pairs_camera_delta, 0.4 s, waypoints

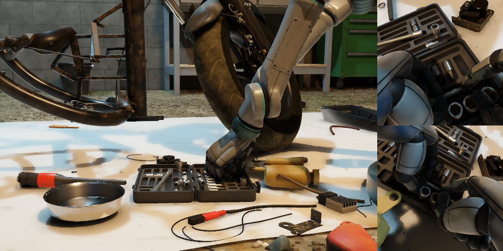R 152 98 1049, 24 97 -9, -97 25 1, 0, tips 32 78 94, 29 110 116, 5 29 74, -8 26 69, -19 28 64. L 92 125 999, 20 84 50, 97 -23 0, 0, tips 18 -37 104, 20 -54 102, 7 -36 85, -9 -31 77, -18 -32 69. Camera 294, 0 -99 -16

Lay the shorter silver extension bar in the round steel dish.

R: position x=+6 y=-26 z=-5 rotation rx=+0.2 ry=+0.0 rz=-1.5 thumb thumb_x=+0 thumb_y=+0 thumb_z=+1 index index_x=-3 index_y=-2 index_z=+0 middle middle_x=+0 middle_y=+0 middle_z=+0 ring ring_x=+0 ring_y=+0 ring_z=+0 little little_x=+1 little_y=+0 little_z=+0 | L: position x=+0 y=-3 z=+0 rotation rx=+0.0 ry=+0.0 rz=-0.1 thumb thumb_x=+0 thumb_y=-3 thumb_z=-2 index index_x=+0 index_y=+3 index_z=-1 middle middle_x=+0 middle_y=+2 middle_z=-6 ring ring_x=+0 ring_y=+2 ring_z=-5 little little_x=+1 little_y=+1 little_z=-4
